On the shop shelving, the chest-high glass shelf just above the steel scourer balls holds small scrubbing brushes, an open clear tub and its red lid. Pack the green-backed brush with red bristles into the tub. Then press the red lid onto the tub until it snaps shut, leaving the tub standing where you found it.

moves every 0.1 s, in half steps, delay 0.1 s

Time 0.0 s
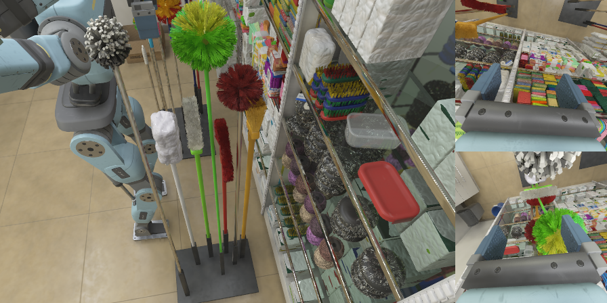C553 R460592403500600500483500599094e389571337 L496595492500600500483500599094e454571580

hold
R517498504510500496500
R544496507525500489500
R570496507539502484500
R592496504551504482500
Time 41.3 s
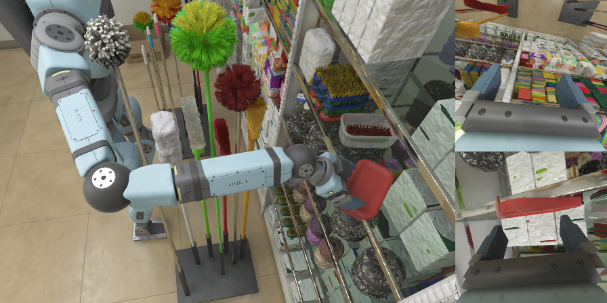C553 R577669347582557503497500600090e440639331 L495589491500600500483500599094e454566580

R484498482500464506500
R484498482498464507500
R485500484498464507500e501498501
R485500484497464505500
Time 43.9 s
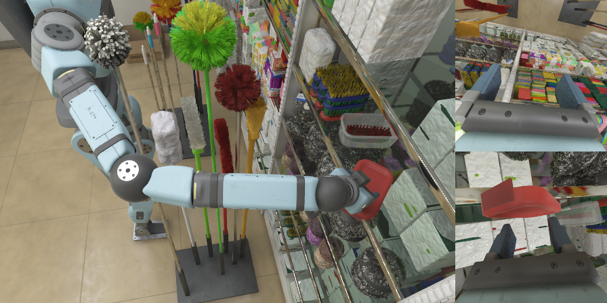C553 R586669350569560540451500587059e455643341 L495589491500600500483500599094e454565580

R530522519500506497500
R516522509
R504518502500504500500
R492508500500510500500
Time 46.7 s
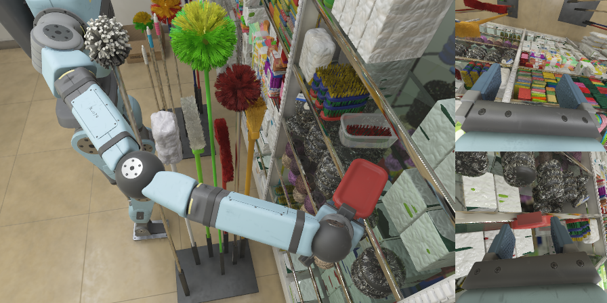C553 R570677332545568558421500561062e457644343 L496589491500600500483500599094e454566580

R513524512
R510512515500500500500
R510504515
R507502507
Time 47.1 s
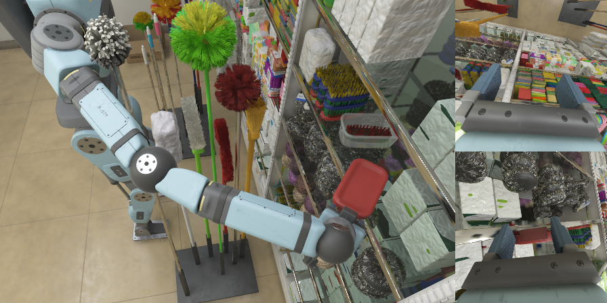C553 R573682335544567559420500560062e461645347 L495589491500600500483500599094e454566580

R503502503
hold
hold
hold
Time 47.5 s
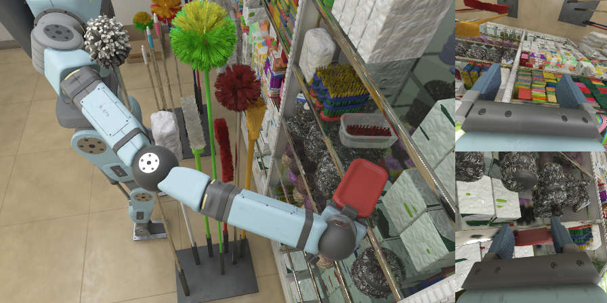C553 R573682335544568559420500560062e461645347 L495589491500600500483500599094e454566580

hold
R500500500500500500494
R501500501
hold
R500500500500500500494
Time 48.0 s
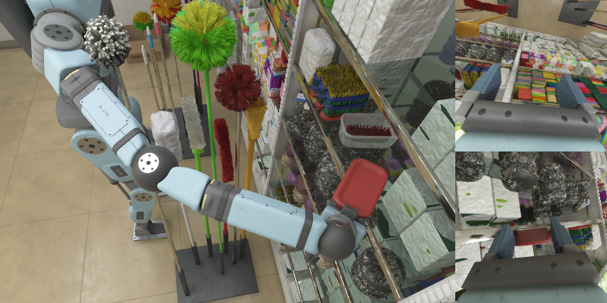C553 R573682336544568559420500560056e461645347 L495589491500600500483500599094e454566580

hold
R500500500500500500494
hold
R500500500500500500494
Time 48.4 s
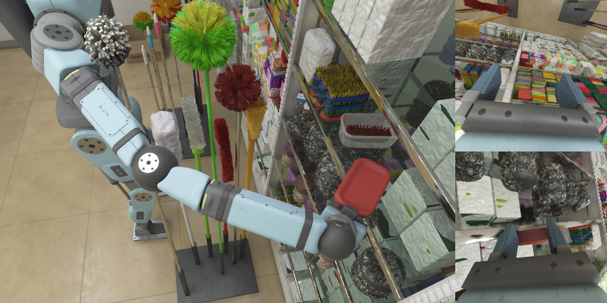C553 R573682335544568559420500560049e461645347 L495589491500600500483500599094e454566580

hold
R501500501
hold
R503500503
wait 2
R500494500
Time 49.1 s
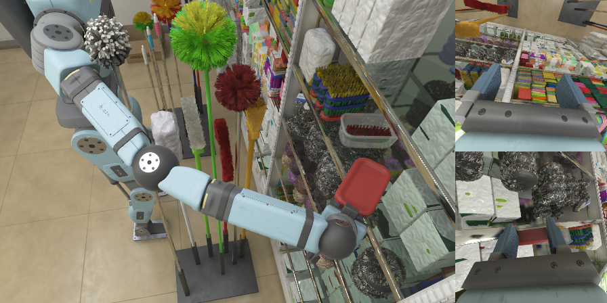C553 R574682336544568559420500560049e461645347 L495589491500600500483500599094e454566580

R500484500
R501464501501500499500
R503442503504500496500
R502432509509502495500e490476485
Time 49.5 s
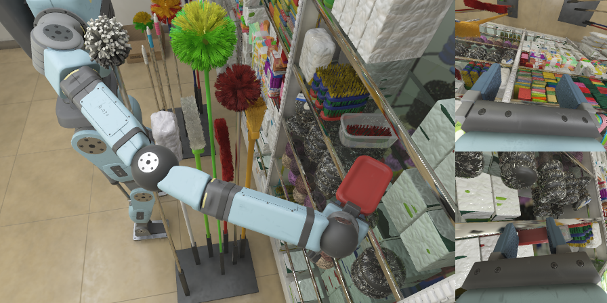C553 R574677336545567559420500560049e460643346 L495589491500600500483500599094e454566580

R503434519509506495500
R504446531507512496500
R503464546507520499500
R502482557506526500500
